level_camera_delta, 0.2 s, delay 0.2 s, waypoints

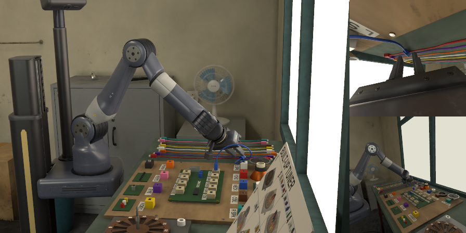R 225 503 1622, 58 65 50, -78 27 56, 24. Base. Camera 1317, 0 22 98, 100 2 0

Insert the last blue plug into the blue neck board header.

R512515510500500500500 B500500500
